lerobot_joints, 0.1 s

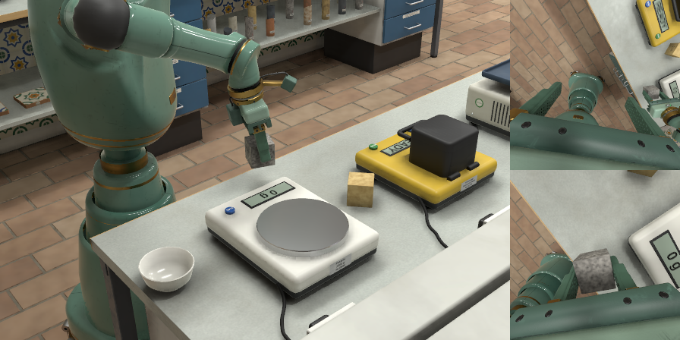R joints -40 116 30 125 105 -63 49, 412 -316 81, 16 8 -98, 39 -92 -1, 50. L joints 129 1 -95 66 163 -123 108, 475 -25 343, 0 0 -100, 0 -100 0, 110. Torso joints 331. Camera 569 -1511 745, -12 85 -51, 99 12 -3
{"right_j1.pos": -40.1, "right_j2.pos": 116.3, "right_j3.pos": 29.6, "right_j4.pos": 125.3, "right_j5.pos": 104.7, "right_j6.pos": -63.0, "right_j7.pos": 48.5, "right_grip.pos": 45, "left_j1.pos": 128.6, "left_j2.pos": 1.4, "left_j3.pos": -95.0, "left_j4.pos": 65.6, "left_j5.pos": 163.1, "left_j6.pos": -123.1, "left_j7.pos": 108.0, "left_grip.pos": 100, "t1.pos": 331.3}

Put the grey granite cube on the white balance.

{"right_j1.pos": -34.6, "right_j2.pos": 112.2, "right_j3.pos": 28.7, "right_j4.pos": 119.5, "right_j5.pos": 112.5, "right_j6.pos": -69.5, "right_j7.pos": 43.8, "right_grip.pos": 36, "left_j1.pos": 128.5, "left_j2.pos": 1.4, "left_j3.pos": -95.0, "left_j4.pos": 65.6, "left_j5.pos": 163.1, "left_j6.pos": -123.1, "left_j7.pos": 108.0, "left_grip.pos": 100, "t1.pos": 331.6}
